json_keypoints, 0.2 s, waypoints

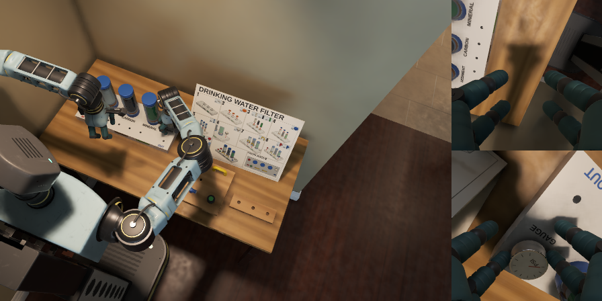R 553 -94 58, 0 0 -100, -63 78 0, 55, tips 19 -36 131, 19 35 131, -19 29 132, -19 -25 131. L 341 31 311, 0 0 -100, -94 -33 0, 35, tips 19 25 130, 19 -26 131, -19 -26 131, -19 26 131. Base. Camera -35 -456 1322, 41 9 -91, 36 -93 8
{"right": {"points": [552.7, -94.4, 178.3, 576.4, -123.3, 58.2, 529.2, -64.8, 58.3], "thumb": [18.6, -36.0, 130.9], "index": [18.6, 35.4, 131.2], "middle": [-18.6, 28.9, 131.9], "ring": [-18.6, -25.4, 131.1]}, "left": {"points": [341.0, 31.9, 430.9, 315.1, 22.3, 310.9, 367.0, 40.4, 310.9], "thumb": [18.5, 24.9, 130.5], "index": [18.6, -26.3, 130.7], "middle": [-18.6, -25.9, 131.0], "ring": [-18.6, 25.7, 131.1]}, "base": [0.0, 0.0, 0.000]}

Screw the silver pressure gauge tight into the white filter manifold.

{"right": {"points": [553.5, -93.3, 178.4, 580.5, -126.0, 58.3, 527.2, -59.7, 58.4], "thumb": [18.6, -40.6, 130.9], "index": [18.6, 40.2, 131.2], "middle": [-18.6, 36.4, 131.4], "ring": [-18.6, -34.9, 131.1]}, "left": {"points": [341.4, 32.1, 430.8, 323.8, 25.5, 310.8, 359.1, 37.8, 310.8], "thumb": [18.5, 19.1, 129.5], "index": [18.6, -17.0, 128.7], "middle": [-18.6, -16.7, 129.0], "ring": [-18.6, 16.5, 129.1]}, "base": [-0.1, -0.1, 0.000]}
